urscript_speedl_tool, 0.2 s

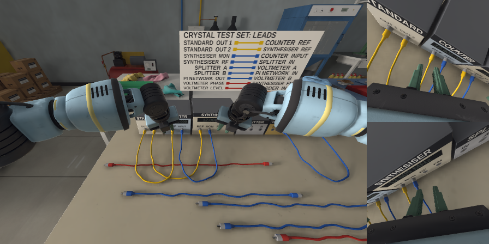R 170 349 421, -9 88 46, 95 21 -22, 24. L -65 350 422, 9 88 46, 95 -21 22, 24. Base. Head 0 37. Camera 446, 0 60 80, 100 0 0

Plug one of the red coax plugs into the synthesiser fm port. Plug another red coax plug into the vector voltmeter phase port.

speedl(in_tool([-0.022, 0.092, -0.048, -0.43, 0.11, 0.55]), a=5) # right
rq_move(200) # right
speedl(in_tool([-0.014, -0.127, -0.055, 0.45, 0.12, -0.58]), a=5) # left
rq_move(200) # left
set_base([0.000, 0.000, 0.00])
set_head([0.00, 0.00])
